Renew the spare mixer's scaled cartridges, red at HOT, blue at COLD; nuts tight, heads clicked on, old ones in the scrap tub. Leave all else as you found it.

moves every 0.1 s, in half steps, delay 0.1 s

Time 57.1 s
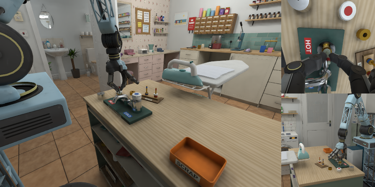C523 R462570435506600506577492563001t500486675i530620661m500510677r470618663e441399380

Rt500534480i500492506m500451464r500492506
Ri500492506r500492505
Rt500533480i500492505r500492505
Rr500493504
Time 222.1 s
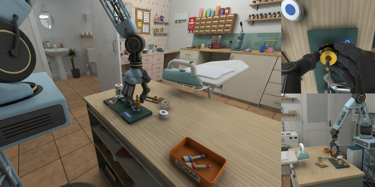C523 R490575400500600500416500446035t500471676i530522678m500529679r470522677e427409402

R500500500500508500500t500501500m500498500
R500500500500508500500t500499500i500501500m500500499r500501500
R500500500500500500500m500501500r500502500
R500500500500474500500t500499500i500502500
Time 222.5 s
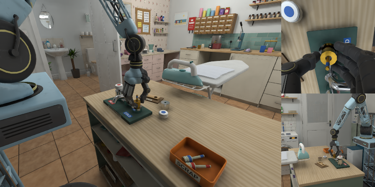C523 R490575400500600500414500449037t500470677i530522678m500530679r470522677e426410402

R500500500500446500500t500499500i500502500m500501500r500502500
R501500498500422500500t500496500i500504500m500503500r500504500
R501500498500404500500t500493499i500509500m500506499r500509500
R498498499502396501500t500494499i500509500r500509500
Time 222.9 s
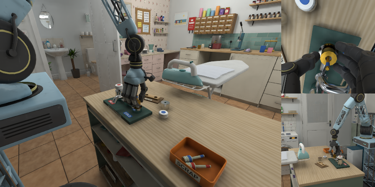C523 R490575400500600499444500417042t500467677i530525678m500533679r470525677e430407398

R498498499502396501500t500497499i500507500m500502499
R500500500500394500500m500499500r500504501
R500500500500392500500m500498500
R500500500499390502500
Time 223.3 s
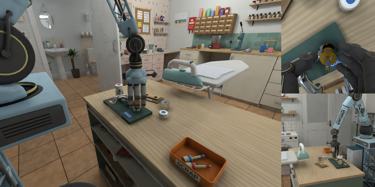C523 R490575400500600500528500404048t500463676i530533678m500535678r470534678e440402387

R501498498500388500500
R500500500500386500500
R499498497500386500500
R499500497499386502500
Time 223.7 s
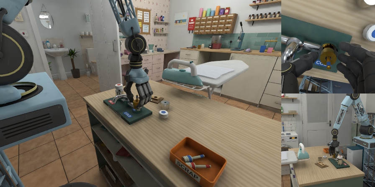C523 R490575400500600500585499448048t500463676i530534678m500534678r470534678e445401381

R500500500499386502500
R502500501502386501500
R500500500502386501500
R499500497500384500500
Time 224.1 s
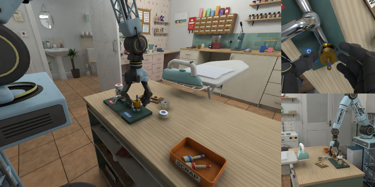C523 R490575400500600500596500529048t500463676i530534678m500534678r470534678e453399374

R500500500500384500500
R500498500499386502500
R503498499499386502500
R501500498500386500500
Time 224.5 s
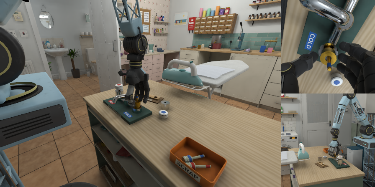C523 R490575400500600500541500591048t500463676i530534678m500534678r470534678e459399367

R500500500502386501500
R500500500500386500500
R500500500500386500500
R500502500500386500500
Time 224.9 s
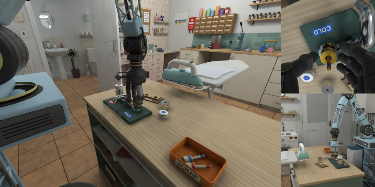C523 R490575400500600500449500586048t500463676i530534678m500534678r470534678e468400357

R501500498499386502500
R500500500499386502500
R500500500500388500500
R500500500502392501500
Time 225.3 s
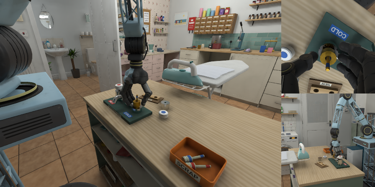C523 R490575400500600499404500529048t500463676i530534678m500534678r470534678e474402351

R500500500502394501500
R500500500502396501500
R500502500500398500500
R500500500500402500500
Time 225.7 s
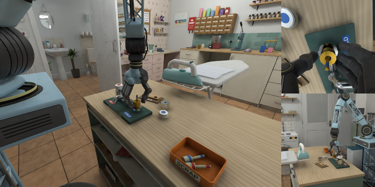C523 R490575400500600500416500445048t500463676i530534678m500534678r470534678e484407340

R499500502500414500500
R500500500500430500500
R500500500500458500500
hold
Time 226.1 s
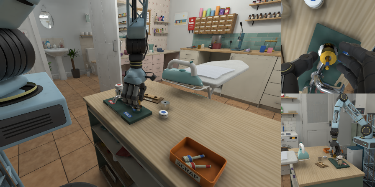C523 R490575400500600499452500412048t500463676i530534678m500534678r470534678e489410335

hold
hold
R500500500500496500500t500501500i500499500m500499500r500498500
R499500502500492500500t500504500i500496500m500495500r500494500
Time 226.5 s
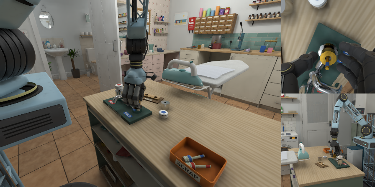C523 R490575400500600500455500411048t500463676i530534678m500534678r470534678e489410335

R499500502500494500500t500508500i500492500m500492500r500491500
Rt500510500i500490500m500490500r500494500
Rt500504500i500496500m500501500r500494500
R500500500500504500500t500499500m500499499r500499499
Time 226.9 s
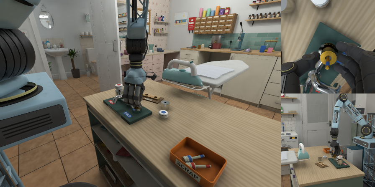C523 R490575400500600500458500409036t500470676i530525678m500529679r470526678e490410334

R500500500500526500500t500513496i500496499m500491498r500493498
R499500497500552500500t500526490i500488496m500483495r500487495
R498500499500576500500t500536483i500482493m500478493r500482493
R499500497500592500500t500532485i500488495m500479493r500488495
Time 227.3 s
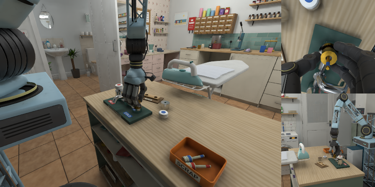C523 R490575400500600500437500423033t500473675i530518675m500529678r470516675e488409337

R497500497500602500500t500529487i500493498m500477493r500493498
R495498496500606500500t500525490i500500501m500477494r500500501
R493498495500608500500t500521492i500503502m500479494r500503502
R493498497500608500500t500519493i500504502m500481495r500504502
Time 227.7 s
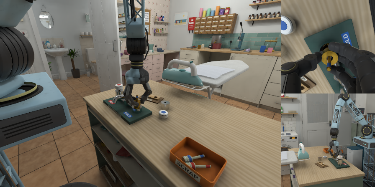C523 R491575400499600500401499486033t500475674i530509673m500531678r470508672e481405344

R494500498498610499500t500516495i500505503m500482496r500505503
R494500500498614499500t500515495i500504502m500483496r500504502
R494500500499616497500i500503501m500484496
R496500500501616498500t500514495i500502500m500485496r500502500
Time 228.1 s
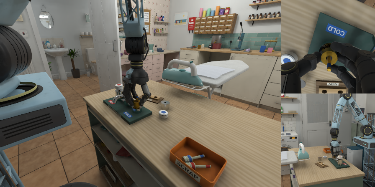C523 R491575400500600500422500563033t500473675i530514675m500530678r470513675e473402352

R497500501500616500500t500513496i500502501m500486497r500502501
R497500501500618500500
R497500503500618500500i500501500
R499500504500616500500
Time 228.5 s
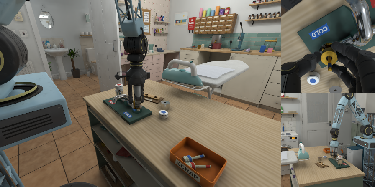C523 R490575399500600500496500600034t500473675i530517676m500530678r470515676e465400360

R499500504498616499500
R500500504498616499500
R501500503500618500500
R501500503500618500500
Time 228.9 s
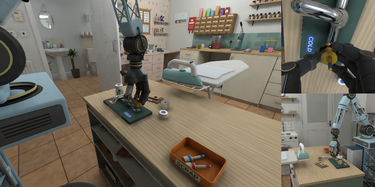C523 R490575400500600500579500561034t500473675i530517676m500530679r470515676e457399369

R501500503500616500500
R503500503500616500500
R504500501500616500500
R504500501498618499500
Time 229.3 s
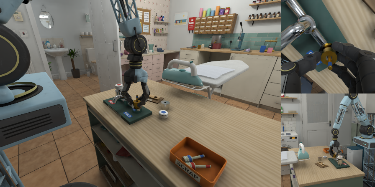C523 R490575400500600500600500491034t500473676i530517676m500530679r470515676e452400374

R504502500498618499500
R504502500500616500500
R503500499500616500500
R503500499500614500500
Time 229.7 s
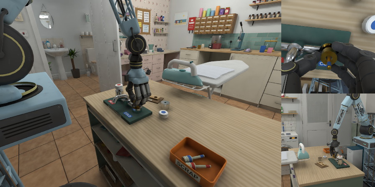C523 R490575400499600500550500414034t500472676i530517676m500529679r470515676e443402385

R503502497498612499500
R503502497498612499500t500512496i500501501m500487497r500501500
R501500496500610500500m500488497
R501502496500608500500
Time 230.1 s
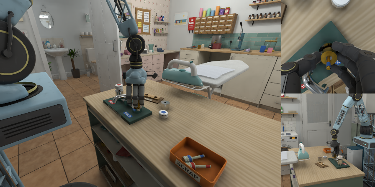C523 R490575401500600500481500402034t500472676i530517676m500530679r470515676e437404391

R501502498500604500500
R499500497498590499500
R499500497498570499500
R499502497500538500500
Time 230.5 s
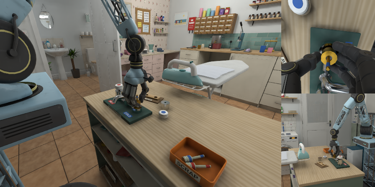C523 R490575401500600500423500437034t500472676i530518677m500530679r470516676e429408399

R499500497500514500500
R499500497
hold
Rt500509497m500490498
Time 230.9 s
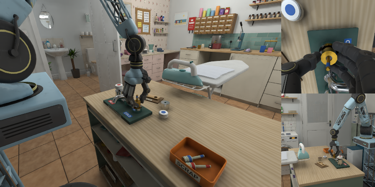C523 R490575400500600500416500446034t500472676i530518677m500530679r470516676e427409402

R499500497500504500500t500503499m500497499
R498500499500508500500t500499500m500501500
Ri500501500r500501500
R499502497500498500500t500499500i500502500m500501500r500502500
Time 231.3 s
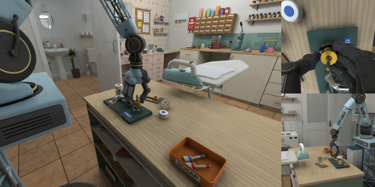C523 R490575400500600500414500450037t500471676i530518677m500531679r470516676e427410402

R499500497500474500500m500501500r500502500
R498500499500448500500t500497500i500504500m500503500r500504500
R500500500500424500500t500494500i500510501m500506500r500510501
R500500500500406500500t500491499i500513501m500505499r500514501
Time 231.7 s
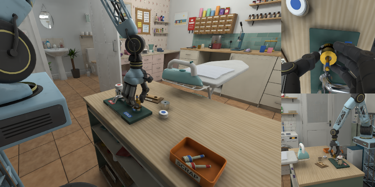C523 R490575400500600500429500429041t500468676i530521677m500533679r470519676e429408400

R500500500500398500500t500494500m500502499r500512501
R500498500502396501500t500499500i500506501m500499500r500508501
R500498500502396501500m500498500
R501498498500394500500i500502500
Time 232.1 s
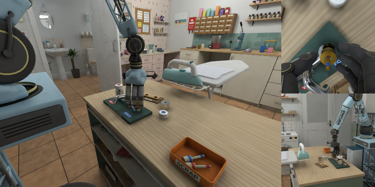C523 R490575400500600500497500400050t500463676i530533678m500536678r470533677e436404392

R498500499500390500500i500501500
R500500500500386500500
R501500498499386502500
R500500500499386502500
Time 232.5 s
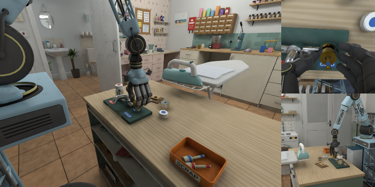C523 R490575400500600500578500437048t500464676i530534678m500535678r470534678e446401382

R498500499500386500500
R501500498502386501500
R501500498502386501500
R500500500499386502500
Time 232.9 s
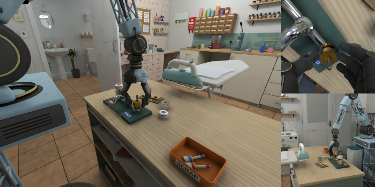C523 R490575400500600500600500506048t500464676i530534678m500535678r470534678e451400376

R498498499499384502500
R500498500500384500500
R501500498500386500500
R500500500500386500500
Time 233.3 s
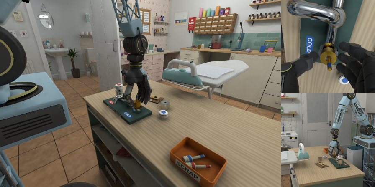C523 R490575400500600500552500585048t500464676i530534678m500535678r470534678e459399367

R500500500500386500500
R501500498499386502500
R500500500499386502500
R502500501502386501500
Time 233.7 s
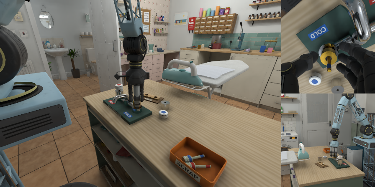C523 R490575400500600499470501595047t500464676i530534678m500535678r470534678e466400360

R500500500502386501500
R500500500500386500500
R500500500500386500500
R500500500500388500500
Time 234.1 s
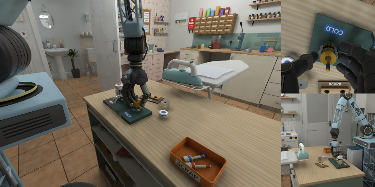C523 R490575400500600500409500541047t500464676i530534678m500535678r470534678e474402351

R500500500500392500500
R499500502500394500500
R500500500500396500500
R500502500499398502500
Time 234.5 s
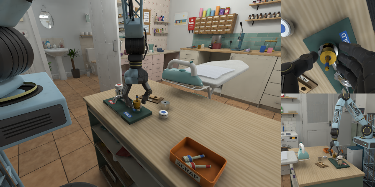C523 R490575400500600500407500464047t500464676i530534678m500535678r470534678e482405343

R500500500500400500500
R500500500502412501500
R500500500502428501500
R500502500500456500500
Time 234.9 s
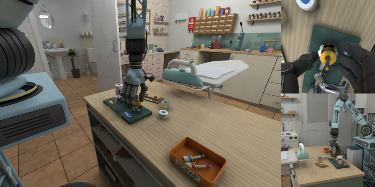C523 R490575400500600500448500415047t500464676i530534678m500535678r470534678e489410335

R500500500
R497500501500498500500
R500500500
Rt500501500i500499500m500499500
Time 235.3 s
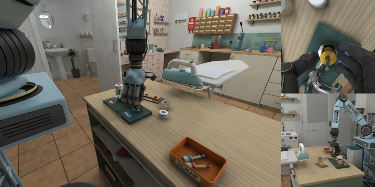C523 R490575400500600500455500411047t500464676i530534678m500535678r470534678e490410335

R500500500500496500500t500504500i500496500m500495500r500496500
R500500500500492500500t500508500i500492500m500492500r500493500
Rt500510500i500494500m500494500r500490500
R500498500500498500500t500505500i500495500m500494500r500496500
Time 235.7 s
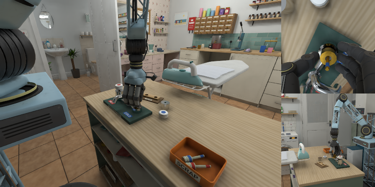C523 R490575400500600500458500409038t500468676i530529678m500530678r470529678e490411335

Rt500499500i500495500m500500499r500496500
Rt500511497i500495499m500492498r500497499
R500500500500520500500t500525490i500489496m500485495r500489496
R500500500500546500500t500535484i500485494m500480493r500485494
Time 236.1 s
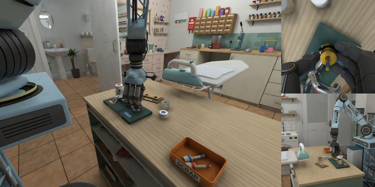C523 R490575400500600500453500411034t500472676i530521677m500530678r470521676e490410335

R498500499500572500500t500531486i500489496m500480494r500489496
R496498494500592500500t500527489m500477494r500494499
R496498494500602500500t500524491i500500501m500477494r500499501
R493498495500604500500t500521492i500502502m500479495r500502502
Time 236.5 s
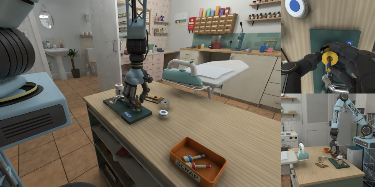C523 R491575400500600500411500454033t500475675i530511673m500531678r470511673e484407342

R494498498500606500500t500518494i500504502m500483496r500504502
R494500498500608500500t500516494i500504501m500484496r500504501
R494500500500610500500t500513495i500505501m500486497r500505501
R494500500498612499500t500512496i500504501r500504501
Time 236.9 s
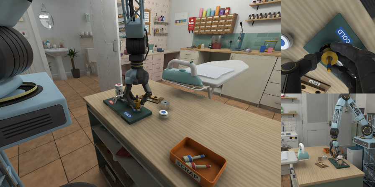C523 R491575400500600500402499520034t500474675i530514675m500531679r470514675e478404347

R496500500498614499500t500513496m500485497
R495500502500614500500t500517494i500499500m500484496r500499500
R497500503500614500500
R497500503500614500500
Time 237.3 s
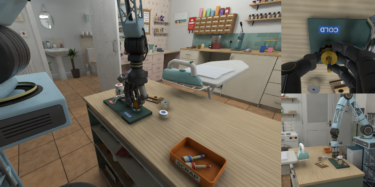C523 R490575399499600500448500586034t500473675i530517675m500530679r470517676e470401356

R499500504498614499500
R499500504498614499500i500501500m500485496
R500500504500616500500t500516495r500501500
R501500503501616498500
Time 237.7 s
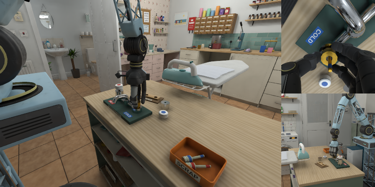C523 R490575399499600500538500592034t500473675i530516675m500530679r470516675e462400365

R501500503498614499500
R503500503498614499500
R503500503500614500500
R504500501501616498500
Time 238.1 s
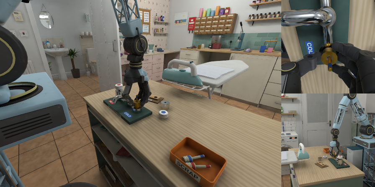C523 R489575400500600500590500544034t500473676i530517675m500530679r470517675e456400370

R504500501500616500500
R504500501500614500500
R504500500498614499500
R504500500498616499500
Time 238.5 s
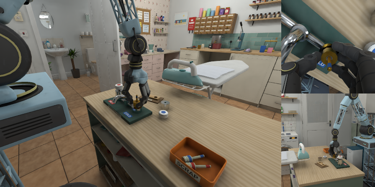C523 R489575400500600500593500464034t500473676i530517675m500530679r470517675e450400377

R505500498500608500500
R503500497500588500500
R503500497500572500500t500515495m500485496
R503500497498564499500m500486496
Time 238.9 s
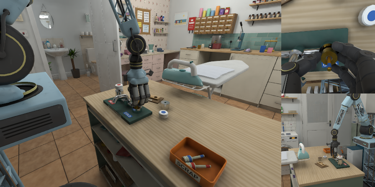C523 R490575401500600500542500409034t500473676i530517675m500530679r470517675e442402386

R501500496500564500500t500514495r500501500
R501500496500564500500
R501500496500562500500
R501500496498562499500
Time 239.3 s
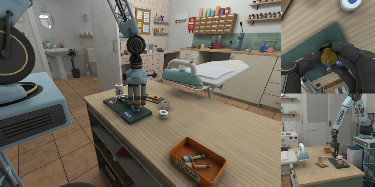C523 R490576401499600500498500400034t500473676i530517675m500530679r470517675e438404391

R500500496498554499500t500516494m500485496r500499500
R500500496500532500500
hold
hold
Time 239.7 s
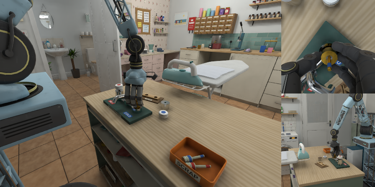C523 R490576401500600500474500404034t500473676i530517675m500530679r470517675e435405393

R501500496500516500500
R500500496500530500500
R500500496500536500500
R500500496500534500500
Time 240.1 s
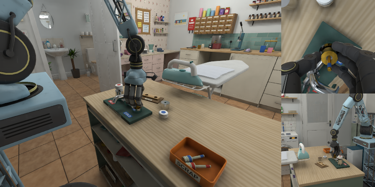C523 R490576401500600500461500408033t500473675i530517675m500530679r470517675e434406394

R500500496500522500500
R500500496500510500500
Rm500484496
hold
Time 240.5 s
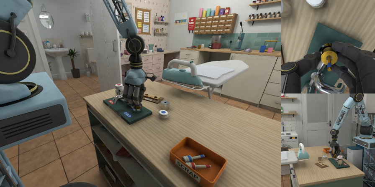C523 R490576401500600500450500413034t500473675i530517675m500530679r470516675e433406396

Rt500512496m500488497
R500502496t500504499m500496499
R500504496t500499500m500501500
Ri500501500r500501500
R500498496i500502500m500501500r500502500
R499478497t500500499m500501500
R501454498t500498500i500504500m500503500r500504500
